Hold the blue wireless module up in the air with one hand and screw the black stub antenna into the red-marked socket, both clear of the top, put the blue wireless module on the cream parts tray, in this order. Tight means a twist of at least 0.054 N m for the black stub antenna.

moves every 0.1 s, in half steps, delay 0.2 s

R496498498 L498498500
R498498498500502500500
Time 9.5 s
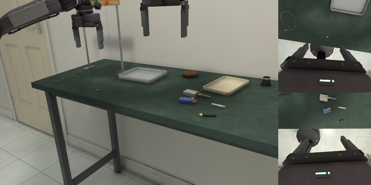C520 R513529442500600500585500447110e502424378 L444546513500600500585500447110e364519479

R504500496500506498500
R517500491502514498500
R527502486504524498500
R537506482504534498500e499524480 L496500498
R541512478504542498500e499532476
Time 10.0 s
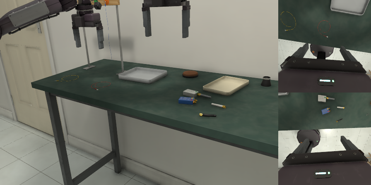C520 R516529441500600501580500440110e502425376 L444546513500600500585500447110e364519479

R546518475504548498500e499538476
R546524473504550498500e499546476
R542532474504552500500e501552480
R535538476504554502500e503554486
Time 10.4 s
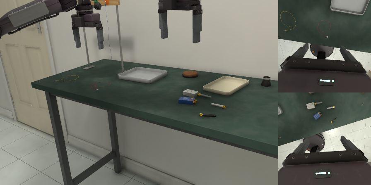C520 R526533436502600504556502417110e501433370 L444547512500600500585500447110e364519479

R529542480502552504500e504558492
R523544485500548504500e508560500
R519546491498544504500
R514542499498540502500
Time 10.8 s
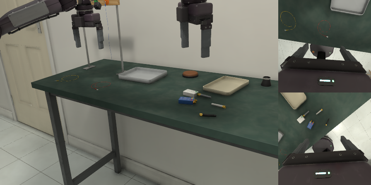C520 R534542432501600505519505402110e502444368 L444547512500600500585500447110e364519479

R510538501496536502500
R508532502496530502500e511540521
R508526504496522500500e511528523
R506518506498518498500e509520521
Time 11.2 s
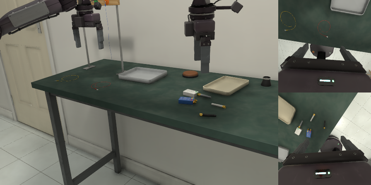C520 R538552431500600502489502401110e504453372 L444547513500600500585500447110e364519479

R502512504498512500500e507516516
R500506500498508500500
hold
R496498500
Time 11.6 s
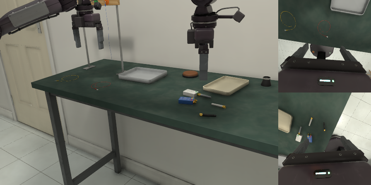C520 R540556433500600500477500403110e505456375 L444547513500600500585500447110e364519479

hold
hold
L498498500
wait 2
R494496498
hold
